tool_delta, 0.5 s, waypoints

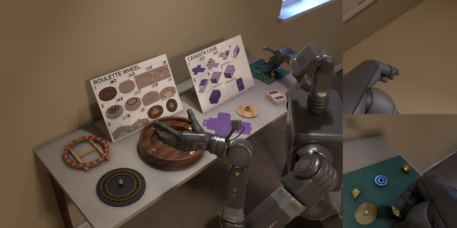R 583 1017 1792, -29 95 10, 33 0 94, 15, tips 15 25 124, 15 68 125, 6 43 74, -10 40 66, -22 39 60. L 13 630 813, -53 -14 84, 85 -3 53, 96, tips 15 12 123, 21 -106 124, 4 -106 125, -13 -107 122, -28 -104 102. Base. Camera 1824, 0 60 80, 100 -1 0

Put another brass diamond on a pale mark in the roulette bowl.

R498499505500500500493t500505500i500495500m500500500r500500500l500500500 L500500500500500500500 B500500500
